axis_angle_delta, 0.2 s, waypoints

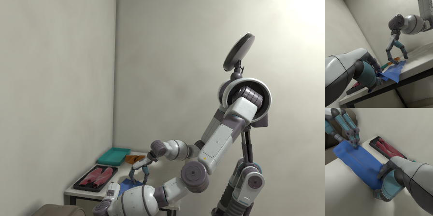R 595 105 25, -3 -1 -100, 100 8 -3, 42, tips 21 27 153, 30 89 155, 5 89 154. L 675 300 28, 17 -76 -62, -15 60 -78, 10, tips 22 -42 153, 30 -75 154, 6 -71 154. Base. Camera 266 1400 704, 16 -98 -14, -98 -17 6

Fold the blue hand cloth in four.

right position: 0.0 0.0 0.0; gripper: 4.2; thumb: 0.0 0.0 0.0; index: 0.0 0.0 0.0; middle: 0.0 0.0 0.0
left position: 0.0 0.0 0.0; rotation: -0.97 -0.15 0.21 0.1; gripper: 0.0; thumb: 0.0 -1.2 -0.3; index: 0.0 0.8 -0.2; middle: 0.0 0.5 -0.2
base: 0.0 0.0 0.0
